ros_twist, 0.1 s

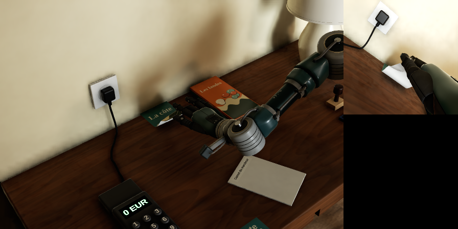R 703 -275 941, 35 -36 -86, 60 -62 51, 15, tips 55 104 74, 27 144 97, 4 124 122, -18 144 97, -40 123 85. Camera 579 653 1758, 15 -77 -62, -99 -15 -6

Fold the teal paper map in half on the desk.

twist: {linear: {x: 0.000, y: 0.000, z: 0.000}, angular: {x: 0.00, y: 0.00, z: 0.00}}
gripper: {position: 0.013}
thumb: {thumb_x: 0.000, thumb_y: 0.000, thumb_z: 0.000}
index: {index_x: 0.000, index_y: 0.000, index_z: 0.000}
middle: {middle_x: 0.000, middle_y: 0.000, middle_z: 0.000}
ring: {ring_x: 0.000, ring_y: 0.000, ring_z: 0.000}
little: {little_x: 0.000, little_y: 0.000, little_z: 0.000}
